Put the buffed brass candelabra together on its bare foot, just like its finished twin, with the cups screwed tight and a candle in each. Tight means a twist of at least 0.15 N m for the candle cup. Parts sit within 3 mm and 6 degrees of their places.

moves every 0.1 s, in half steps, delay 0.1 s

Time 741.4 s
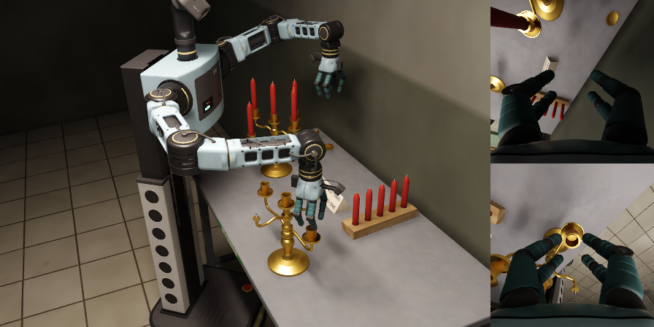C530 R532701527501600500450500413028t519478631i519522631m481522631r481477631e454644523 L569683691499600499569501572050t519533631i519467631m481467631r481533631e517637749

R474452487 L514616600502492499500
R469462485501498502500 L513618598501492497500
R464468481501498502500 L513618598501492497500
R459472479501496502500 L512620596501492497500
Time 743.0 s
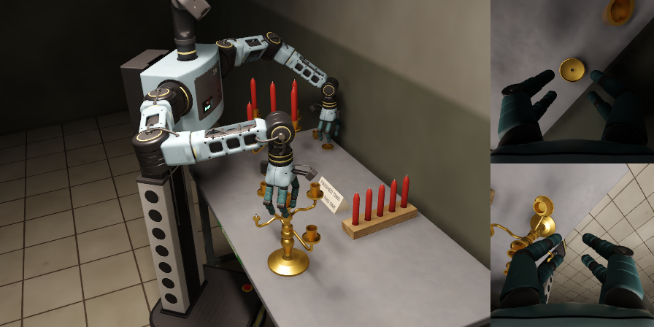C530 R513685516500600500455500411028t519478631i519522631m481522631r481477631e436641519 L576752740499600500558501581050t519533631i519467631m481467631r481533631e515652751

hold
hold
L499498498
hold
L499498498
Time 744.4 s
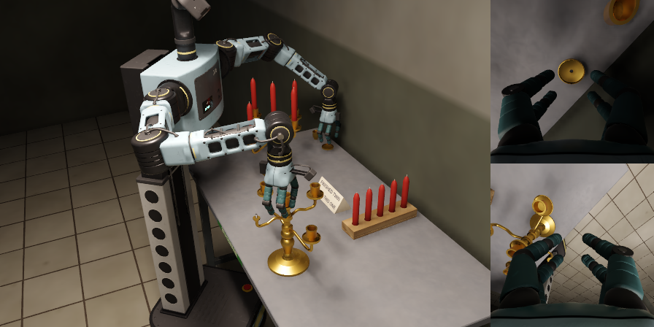C530 R512685516500600500455500411028t519478631i519522631m481522631r481477631e436641519 L576753739500600500558500581050t519533631i519467631m481467631r481533631e515652750

L496512500
L493526499
L490544499
L488552500
L492550498
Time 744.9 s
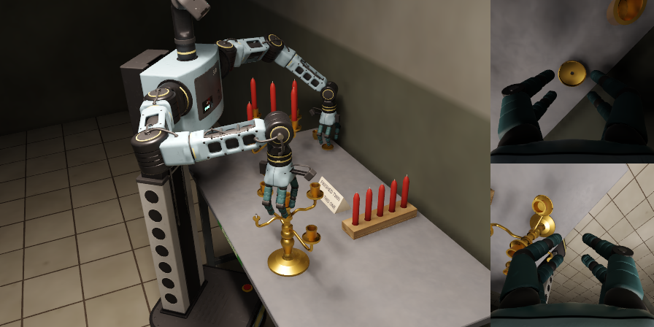C530 R512685516500600500455500411028t519478631i519522631m481522631r481477631e436641519 L575757739500600500558500581050t519533631i519467631m481467631r481533631e517655749

L494540501
L496526500e514510483
hold
hold
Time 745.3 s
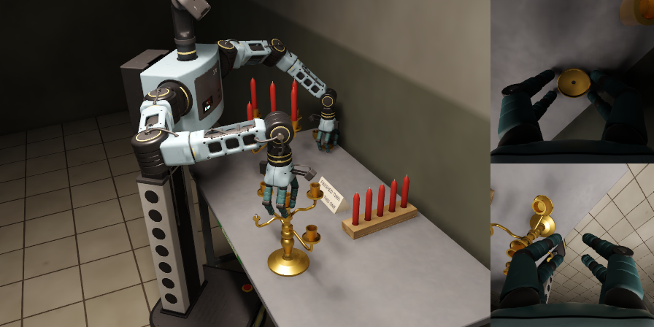C530 R512685516500600500455500411028t519478631i519522631m481522631r481477631e436641519 L574764739500600500558500581050t519533631i519467631m481467631r481533631e518657746

hold
hold
hold
Lt500495500i500505500m500505500r500495500
hold
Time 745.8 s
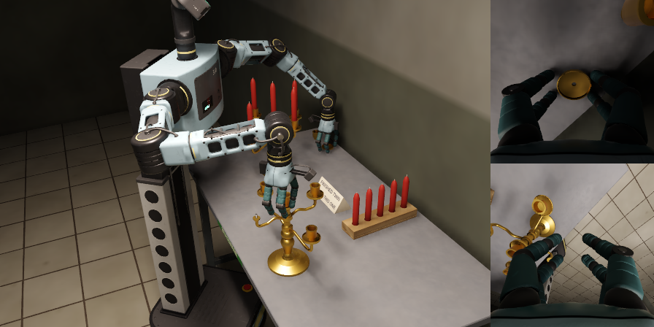C530 R512685516500600500455500411028t519478631i519522631m481522631r481477631e436641519 L574764739500600500558500581048t519532631i519468631m481467631r481532631e519657746

Lt500495500i500505500r500495500
Lt500495500i500505500m500505500r500495500
Lt500495500i500505500m500505500r500495500
Lt500495500i500501500m500505500r500495500
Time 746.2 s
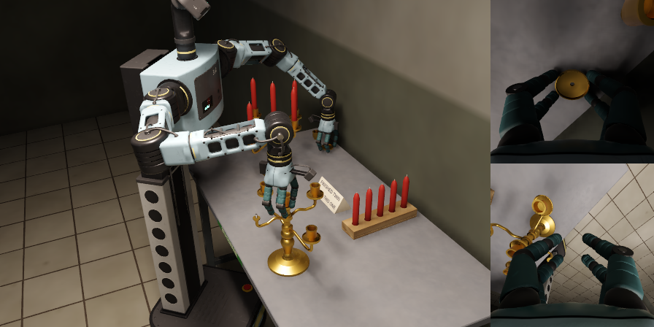C530 R512685516500600500455500411028t519478631i519522631m481522631r481477631e436641519 L574764739500600500558500581037t519526631i519473631m481472631r481527631e518657746

Lt500501500i500499500m500505500r500501500
Lt500498499i500505499m500504499r500496499
Lt500493498i500514497m500512497r500488497
Lt500487496i500520494m500518494r500480494
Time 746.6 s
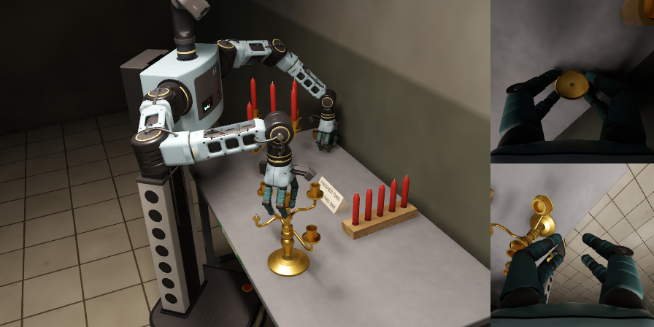C530 R512685516500600500455500411028t519478631i519522631m481522631r481477631e436641519 L574764739500600500558500581035t519525631i519474631m481474631r481525631e518657746

L499490498t500487497i500520494m500519494r500480494
L499474498t500488497
L500446496i500520494
L499414489500502500500
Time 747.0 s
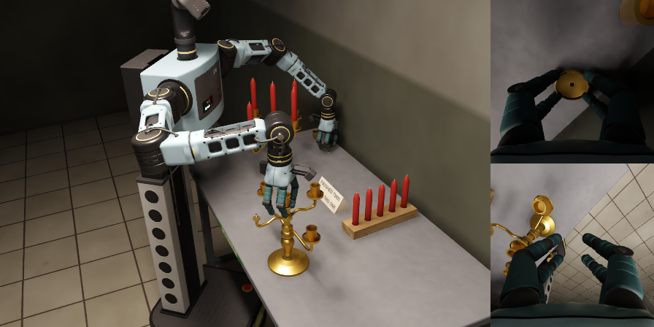C530 R513685516500600500455500411028t519478631i519522631m481522631r481477631e436641519 L575761739500600500558500581031t519523630i519475631m481476630r481524631e518655748

L499390478r500480493
L499376462500504500500
L500376443
R497500499 L503382423
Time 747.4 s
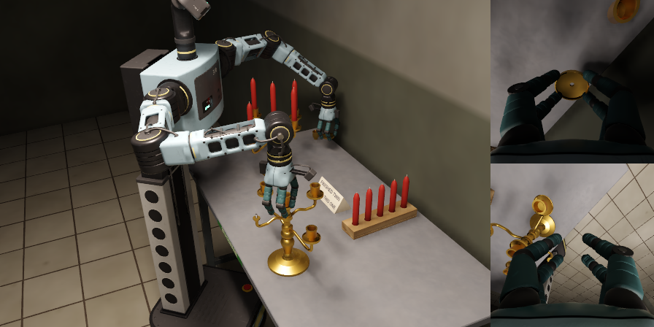C530 R512685516500600500455500411028t519478631i519522631m481522631r481477631e436641519 L575744734501600500560499580031t519522630i519475631m481476630r481524631e512649753

L503394405499504503500
L501408390
L497420378498504501500
L491432372500504500500e537484473
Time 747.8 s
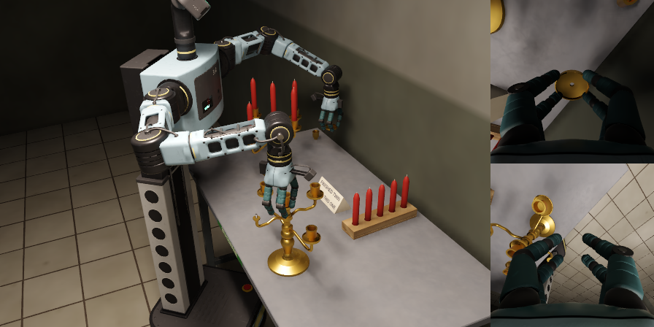C530 R512685516500600500455500411028t519478631i519522631m481522631r481477631e436641519 L575729719500600500561500579030t519522630i519475631m481477630r481524631e512646753

L487442368e542484465
L482450364500504500500e548484458
L478458364e552486453
L474462361498504501500
